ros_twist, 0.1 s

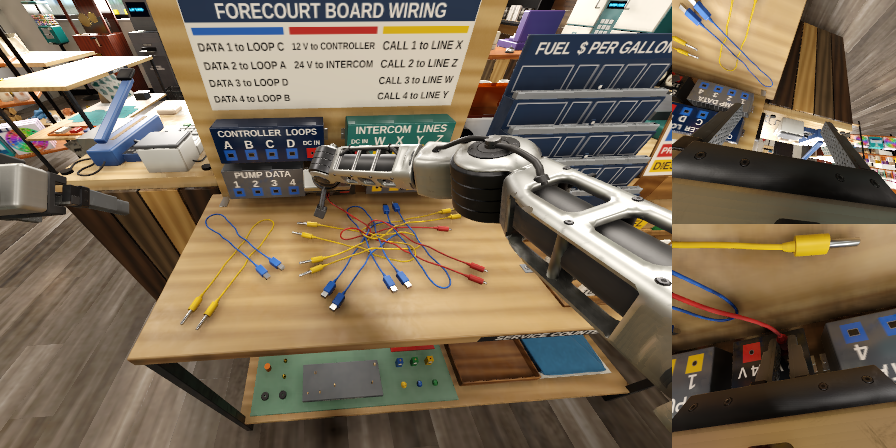R 691 -63 68, 65 -5 -75, 7 100 -1, 12. L 442 329 241, 65 0 -76, 0 100 0, 110. Base. Head -8 43. Camera 118 -12 470, 73 -10 -68, -13 -99 0

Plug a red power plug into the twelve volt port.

right_twist: {linear: {x: -0.026, y: -0.003, z: 0.000}, angular: {x: 0.00, y: 0.02, z: -0.03}}
right_gripper: {position: 0.000}
left_twist: {linear: {x: 0.000, y: 0.000, z: 0.000}, angular: {x: 0.00, y: 0.00, z: 0.00}}
left_gripper: {position: 0.110}
cmd_vel: {linear: {x: 0.004, y: 0.000}, angular: {z: 0.00}}
head: {pan: 0.00, tilt: 0.00}
